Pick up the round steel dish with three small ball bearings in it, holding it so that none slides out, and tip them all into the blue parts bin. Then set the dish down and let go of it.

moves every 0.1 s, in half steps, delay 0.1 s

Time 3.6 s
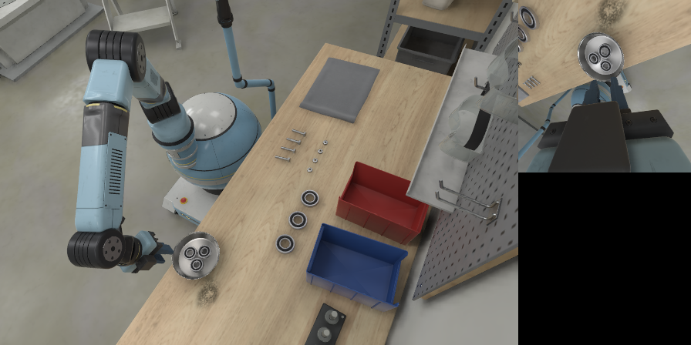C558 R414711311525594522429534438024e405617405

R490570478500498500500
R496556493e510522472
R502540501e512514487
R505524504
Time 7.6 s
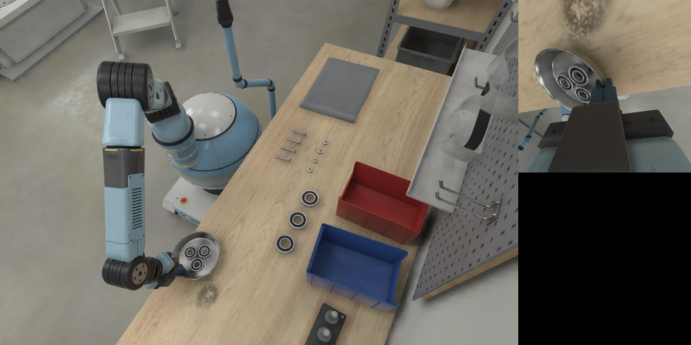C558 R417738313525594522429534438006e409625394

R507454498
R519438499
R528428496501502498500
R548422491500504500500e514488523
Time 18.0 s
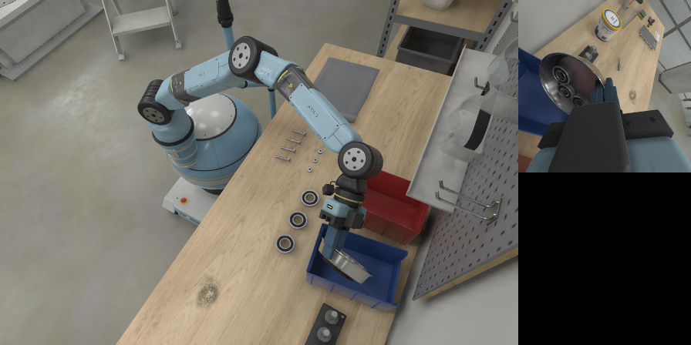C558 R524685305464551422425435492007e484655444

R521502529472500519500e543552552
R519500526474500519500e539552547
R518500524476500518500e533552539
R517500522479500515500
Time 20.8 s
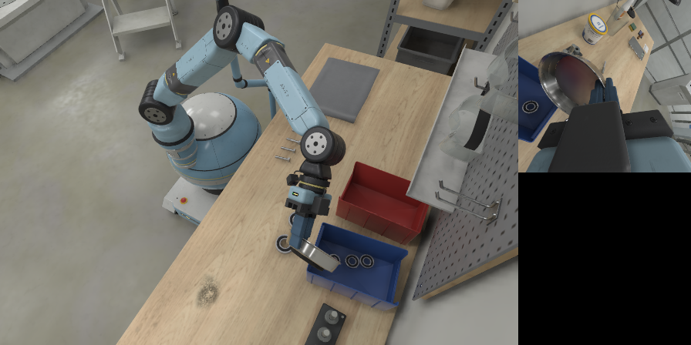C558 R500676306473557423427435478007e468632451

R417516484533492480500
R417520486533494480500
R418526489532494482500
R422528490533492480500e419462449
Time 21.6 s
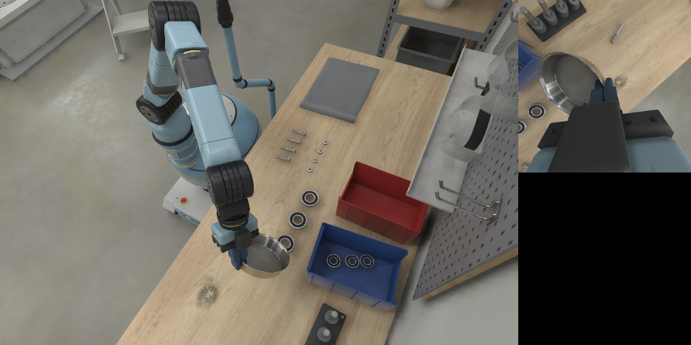C558 R466690301501591458419476447007e433614430

R429548500533492480500
R430552503533492480500
R432558503532492482500
R434560506534494483500e467522434
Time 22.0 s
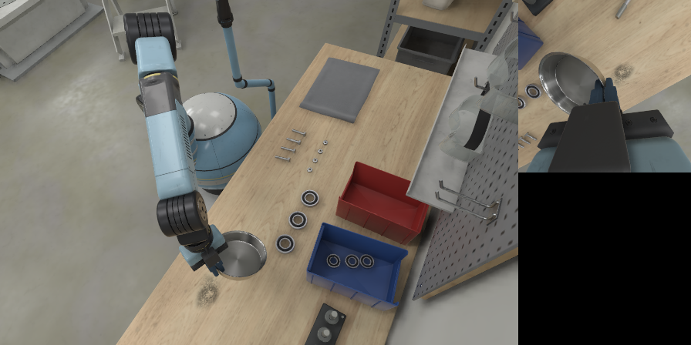C558 R451702302515597481421501439007e421614418

R435564510535494481500e470526433
R435566515533494480500
R430566517530494484500
R427562521524494488500
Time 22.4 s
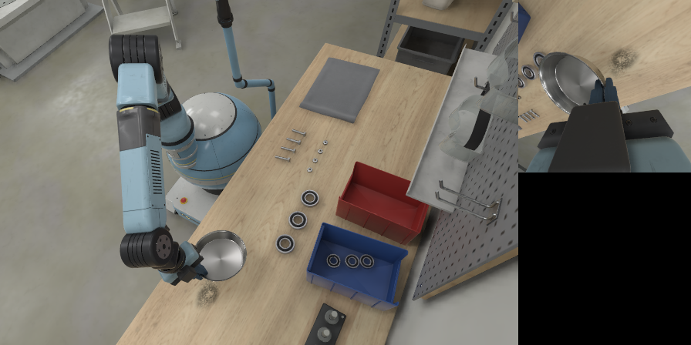C558 R435718305529595507426527438007e414619405

R432556520515496492500
R436550519508500494500
R445546517505500497500
R454542514e492510483
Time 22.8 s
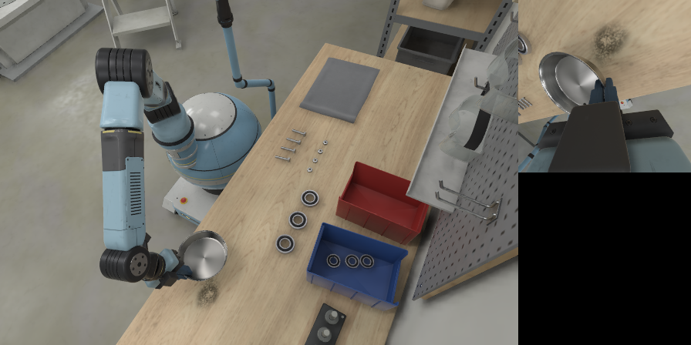C558 R422729308532594513428533439007e408621399

R466538509
R477536508
R484530506
R493524504
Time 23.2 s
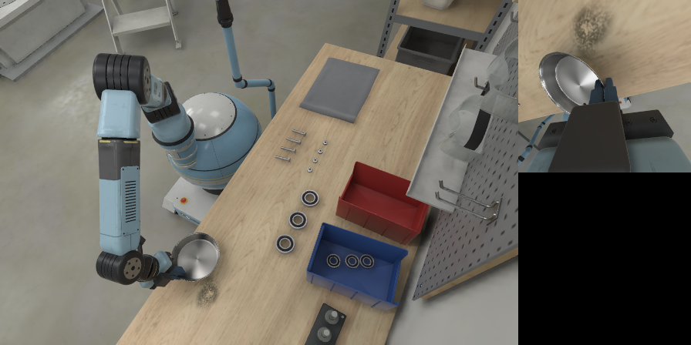C558 R417737309532594513428533439007e407623396

R497514503
R499506502
R500500500
hold
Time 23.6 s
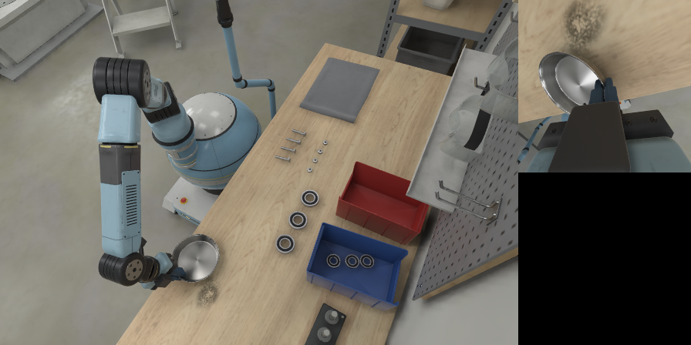C558 R417739309532594513428533439007e407624395

hold
hold
R502498501500500500523
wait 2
R499496502
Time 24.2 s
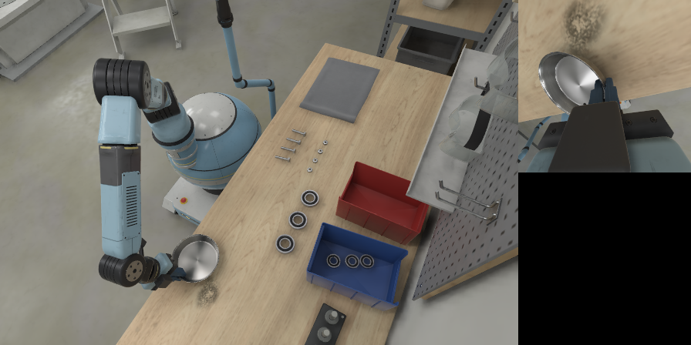C558 R417740309532594513428533439021e407624395

hold
hold
R500494500
R498486499
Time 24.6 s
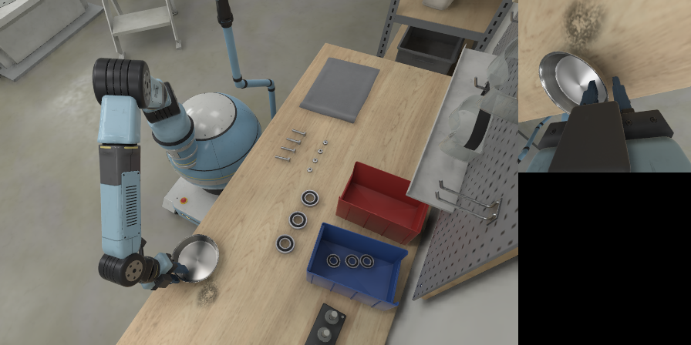C558 R417739309532594513428533439030e407624395

R494474498
R488458497
R485440496500500500515
R485422496e491482522
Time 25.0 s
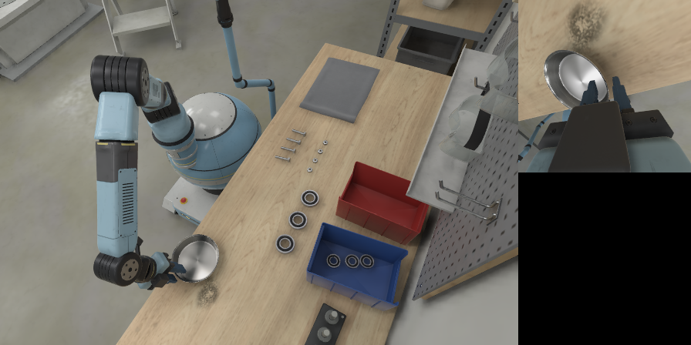C558 R415731308532594513428533439030e405622398

R487414496500500500530e493480523
R490418497e493482523
R494430498
R498440499
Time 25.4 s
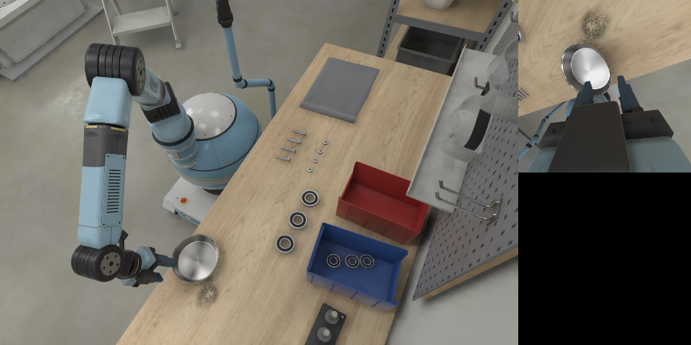C558 R413714308532594513428533439060e403618403

R500456500
R500472500
R502484501
R500492500
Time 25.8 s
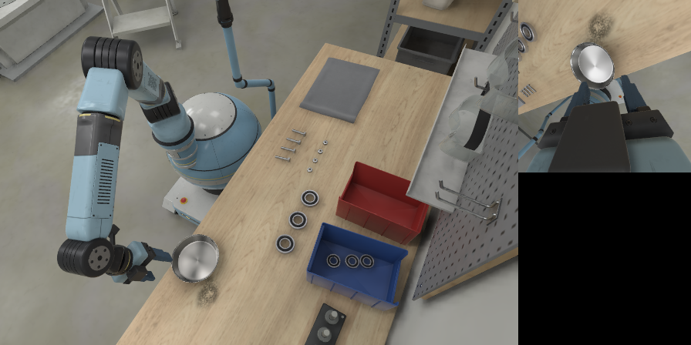C558 R412708307532594513428533439060e402616404

hold
hold
hold
hold
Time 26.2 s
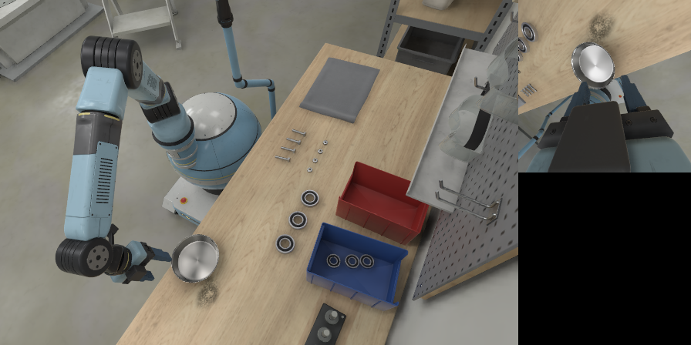C558 R412708307532594513428533439060e402616404

hold
hold
hold
hold
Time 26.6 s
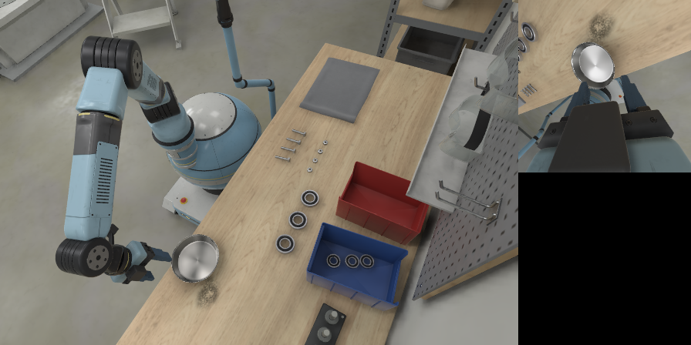C558 R412708307532594513428533439060e402616404

done
